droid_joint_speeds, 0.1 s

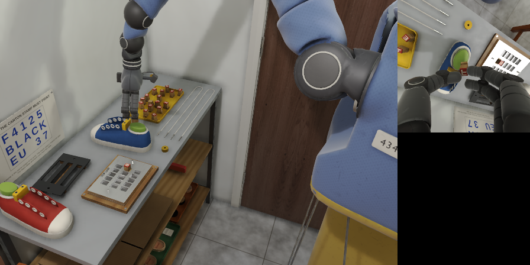R joints 24 138 -81 120 -24 19 50, 174 -837 968, 13 0 -99, 77 63 10, 7, tips 0 -16 159, 15 15 160, -15 13 160. Torso joints 688. Base. Camera 856 -39 1670, -64 -47 -60, -61 80 2

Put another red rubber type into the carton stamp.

[0.02, -0.22, 0.50, 0.08, -0.35, -0.16, 1.40, 0.97, 0.000, 0.000, 0.000, 0.000, 0.000, 0.000, 0.000, 0.000, 0.000, 0.000, 0.000, 0.000, 0.00]
